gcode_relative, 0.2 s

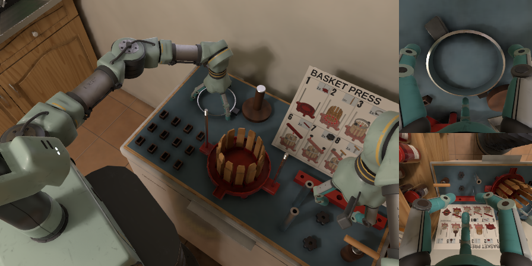R 488 -285 363, 0 0 -100, 23 97 0, 44, tips 0 -30 146, 26 15 146, -26 15 147. L 631 260 32, 0 0 -100, 96 29 0, 142, tips 0 89 142, 79 -46 141, -78 -45 141. Base. Camera 141 -289 990, 31 42 -85, 78 -63 -3

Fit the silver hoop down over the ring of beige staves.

T2 G91 G1 X-0.1 Y0.4 Z-0.7
T2 M100 (index) -2.1 1.1 1.6
T2 M100 (middle) 2.8 2.0 1.4
